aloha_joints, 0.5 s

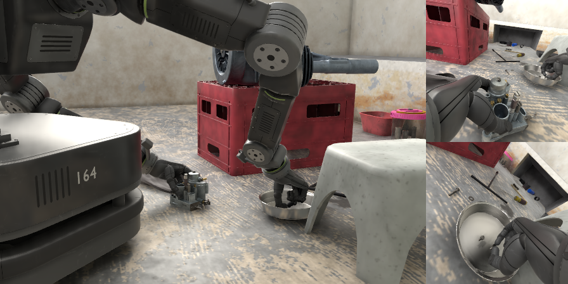R joints 54 65 -105 90 11 -40 107, 454 -417 23, 0 -1 -100, 90 -44 0, 0, tips 15 29 90, 16 47 91, 5 37 56, -8 34 51, -18 34 46. L joints 37 12 -89 73 -10 -16 119, 422 -154 36, -15 -73 -67, -98 21 -1, 64, tips 12 -5 105, 20 -81 105, 5 -81 105, -9 -36 47, -18 -35 43. Torso joints 59. Camera -521 -758 409, 85 48 -21, 49 -87 0
[0.645, 0.208, -1.560, 1.281, -0.174, -0.283, 2.068, 0.79, 0.012, -0.005, 0.105, 0.020, -0.081, 0.105, 0.005, -0.081, 0.105, -0.009, -0.036, 0.047, -0.018, -0.035, 0.043, 0.936, 1.135, -1.834, 1.570, 0.190, -0.692, 1.870, 0.00, 0.015, 0.029, 0.090, 0.016, 0.047, 0.091, 0.005, 0.037, 0.056, -0.008, 0.034, 0.051, -0.018, 0.034, 0.046, 0.059]

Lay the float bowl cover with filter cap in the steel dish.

[0.647, 0.209, -1.563, 1.283, -0.171, -0.285, 2.068, 0.61, 0.014, -0.038, 0.100, 0.019, -0.068, 0.107, 0.005, -0.058, 0.102, -0.009, -0.035, 0.047, -0.018, -0.035, 0.043, 0.936, 1.134, -1.835, 1.569, 0.189, -0.692, 1.871, 0.10, 0.015, 0.025, 0.090, 0.015, 0.055, 0.091, 0.005, 0.036, 0.060, -0.008, 0.033, 0.055, -0.017, 0.033, 0.049, 0.059]
